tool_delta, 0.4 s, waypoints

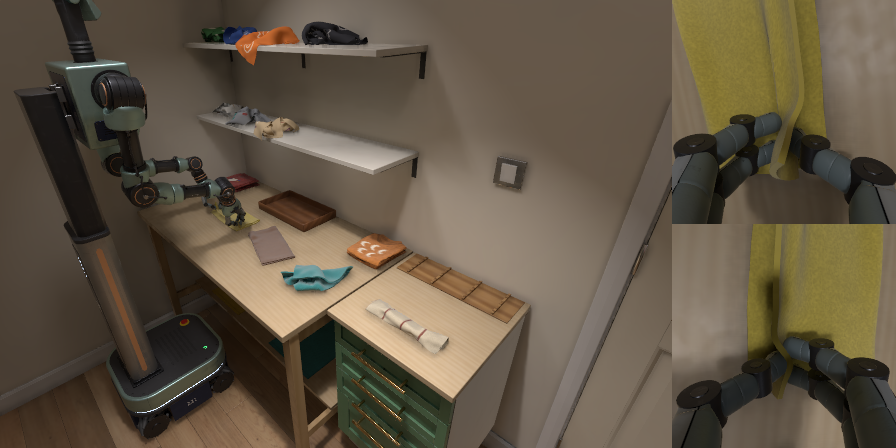R -470 787 1483, -1 91 42, 62 -32 72, 0, tips 0 -5 142, 12 7 145, -12 7 145. L -605 783 1647, 34 94 -5, -84 28 -47, 0, tips 0 8 143, 12 -10 145, -12 -7 144. Base. Camera 816, -1 48 88, 100 3 0

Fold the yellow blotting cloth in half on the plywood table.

R499496502512501504511t500488503i500507501m500509502 L499499500t500482490i500517492m500513494 B500500500
